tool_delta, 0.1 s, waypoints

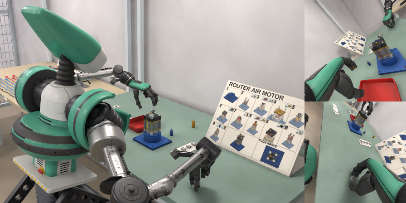R 158 700 1054, 0 100 -1, -3 1 100, 23, tips 15 28 124, 24 65 126, 7 66 125, -10 40 66, -21 39 60. L -22 601 1601, 32 94 -13, -86 34 38, 68, tips 15 -5 125, 24 -88 125, 6 -88 125, -10 -40 66, -22 -39 60. Base. Camera 722, 0 34 94, 100 -1 0

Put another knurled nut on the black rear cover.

R500500500500500500495t500502500i500495500m500496500r500501500l500501499 L500500500500500499501t500501500i500500500m500501500r500500500l500500500 B500500500
